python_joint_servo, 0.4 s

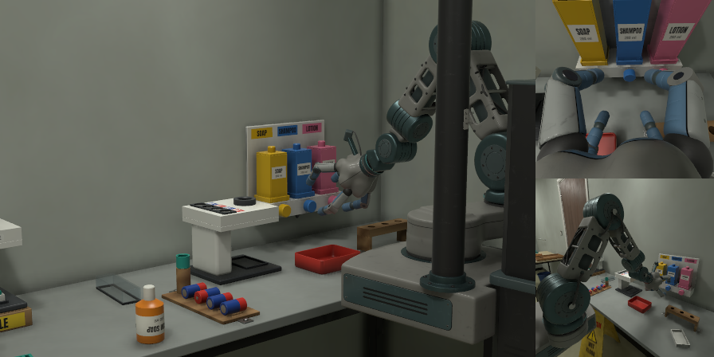R joints 107 -99 25 125 -1 -28 134, 548 -224 153, 85 -9 -52, -45 -66 -60, 94, tips 0 -57 158, 55 0 158, 0 55 158, -55 0 158. Torso joints 566. Base. Camera -803 1274 528, 71 -68 -16, -69 -72 -1
arm.servo_j([1.863, -1.728, 0.437, 2.178, -0.025, -0.492, 2.332])
arm.gripper.move(0.094)
arm.move_thumb(0.000, -0.057, 0.158)
arm.move_index(0.055, 0.000, 0.158)
arm.move_middle(0.000, 0.055, 0.158)
arm.move_ring(-0.055, 0.000, 0.158)
torso.move(0.566)
base.move(0.000, 0.000, 0.000)

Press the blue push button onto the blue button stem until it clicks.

arm.servo_j([1.903, -1.884, 0.100, 2.314, 0.078, -0.284, 2.428])
arm.gripper.move(0.120)
arm.move_thumb(0.000, -0.069, 0.158)
arm.move_index(0.070, 0.000, 0.157)
arm.move_middle(0.000, 0.069, 0.158)
arm.move_ring(-0.070, 0.000, 0.158)
